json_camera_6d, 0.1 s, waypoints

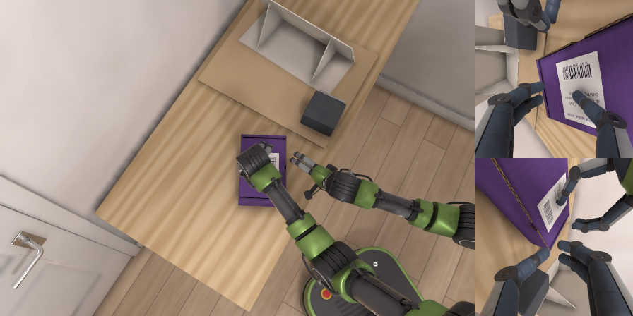R 193 8 1287, -61 -46 65, -50 -42 -76, 12, tips 0 -15 146, 12 14 146, -12 14 146. L 88 -11 1303, 29 -36 89, -30 85 44, 44, tips 0 38 148, 12 -23 147, -12 -23 146. Base. Camera 2144, 0 -33 -94
{"right": {"position": [0.193, 0.008, 1.287], "rotation": [-0.616, 0.787, -0.025, -0.500, -0.415, -0.760], "gripper": 0.012, "thumb": [0.000, -0.015, 0.146], "index": [0.012, 0.014, 0.146], "middle": [-0.012, 0.014, 0.146]}, "left": {"position": [0.088, -0.011, 1.303], "rotation": [0.907, 0.396, -0.142, -0.301, 0.846, 0.440], "gripper": 0.044, "thumb": [0.000, 0.038, 0.148], "index": [0.012, -0.023, 0.147], "middle": [-0.012, -0.023, 0.146]}, "base": [0.000, 0.000, 0.000]}

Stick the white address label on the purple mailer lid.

{"right": {"position": [0.216, 0.004, 1.272], "rotation": [-0.618, 0.786, -0.024, -0.498, -0.415, -0.762], "gripper": 0.012, "thumb": [0.000, -0.016, 0.145], "index": [0.012, 0.014, 0.146], "middle": [-0.012, 0.013, 0.146]}, "left": {"position": [0.103, -0.011, 1.298], "rotation": [0.907, 0.395, -0.145, -0.299, 0.847, 0.439], "gripper": 0.050, "thumb": [0.000, 0.044, 0.148], "index": [0.012, -0.023, 0.146], "middle": [-0.012, -0.023, 0.146]}, "base": [0.000, 0.000, 0.000]}
